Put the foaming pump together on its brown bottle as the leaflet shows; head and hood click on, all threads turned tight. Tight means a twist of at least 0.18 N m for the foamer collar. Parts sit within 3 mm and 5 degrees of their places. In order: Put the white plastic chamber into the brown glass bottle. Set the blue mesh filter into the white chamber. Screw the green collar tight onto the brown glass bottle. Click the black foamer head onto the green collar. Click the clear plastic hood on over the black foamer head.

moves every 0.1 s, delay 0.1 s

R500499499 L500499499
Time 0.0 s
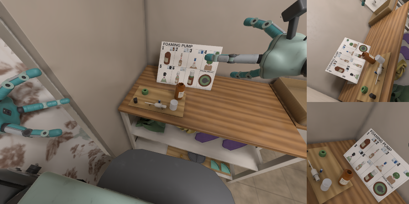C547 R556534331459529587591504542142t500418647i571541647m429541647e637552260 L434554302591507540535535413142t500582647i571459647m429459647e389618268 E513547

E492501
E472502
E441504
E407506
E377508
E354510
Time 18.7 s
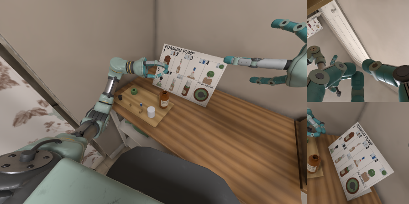C547 R567534324469529591595504531142t500418647i571541647m429541647e639552244 L514571370599494485515501599008t500516647i507492647m491495647e436610322 E520547

L496500496501500503500t500501500i508499500m494497500
L492501494502500508500t500510500i515495500m487493500
L484502489505499517500t500518500i522491500m480489500
L478503485507499524500t500525500i525487500m476486500
L472504482509498530500t500527500i525486500m475485500e457467509
L469506479509498534500t500527500i525485500m474485500e456460510
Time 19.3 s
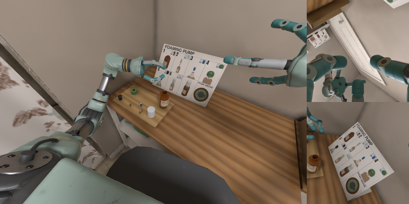C547 R567534324469529591595504531142t500418647i571541647m429541647e639552244 L510572368598511486514499599044t500532647i526485647m475485647e427606323 E520547

L468506479510498536500t500522499i521488499m479488499e458454510
L469507478510498537500m486492499
L469507479510499536500
L469507478509499536500
L469507478509498536500m499500500
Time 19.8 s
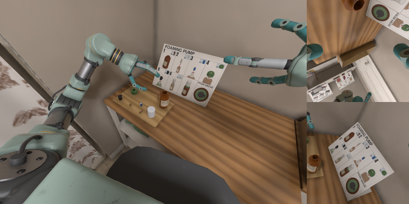C547 R567534324469529591595504531142t500418647i571541647m429541647e640552244 L496577359579561494514491599106t500562646i553469647m447469646e409586327 E520547

L470507478510498537500
L471508478510498537500
L471508478510499537500
L471509478510498536500
Re501501501 L471509478510498536500e509450509
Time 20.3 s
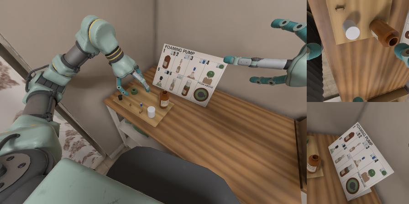C547 R567534324469529591595504531142t500418647i571541647m429541647e640552244 L481582350535593507518486597108t500562646i554469646m446469646e403564331 E520547

L471509478510498536500e512446508
L471510478509498536500e518440507
L472510479509499535500e525443507
L474509481508498532500e529450507
L480507486506499525500e527464506
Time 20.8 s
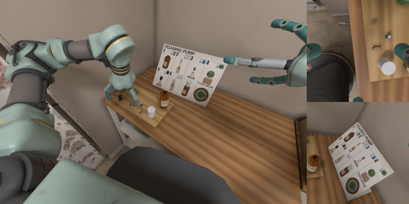C547 R567534324469529591595504531142t500418647i571541647m429541647e640552244 L467587342482596522524482596108t500562646i554469646m446469646e409540334 E520547

L486504490504499517500e522475504
L492502494
hold
L498500498500500501500
hold
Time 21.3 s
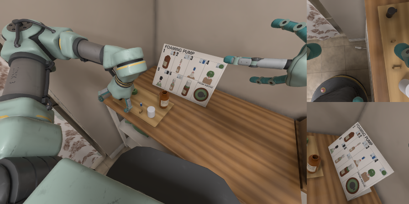C547 R567534324469529591595504531142t500418647i571541647m429541647e639552244 L460589338459587528527482595108t500562646i554469646m446469646e417529335 E520547

hold
L497506495496502501500t500495500i496503500m505502500
L493514490491504503500t500487500i489506500m512506500
L489523484486507505500i489506500
L486528481483509507500i489506500m511507500
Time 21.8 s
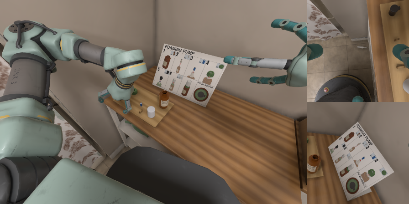C547 R567534324469529591595504531142t500418647i571541647m429541647e639552244 L460591336458587525529487595099t500557646i550471646m450471646e416531335 E520547

L483537476479512508500t500496500i489506500m511506500
L481544472475513509500t500497500i490506500m510506500
L479550469473515509500t500495500i490506500m510506500
L478553469473516509500t500489500i490506500m510506500
L477554469474516509500t500488500i491505500m508505500
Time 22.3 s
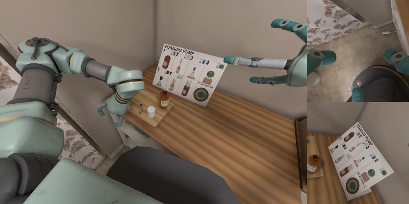C547 R567534324469529591595504531142t500418647i571541647m429541647e639552244 L452608326449586505545522587068t500547646i535480646m466480646e415542337 E520547

L478555470474516509500t500488500i496502500m504502500
L479555471475516508500t500499500
L479556473476517506500t500496499i493504498m507504498
L478556474478517505500t500497500i499501500m501501500
L478557475479516504500
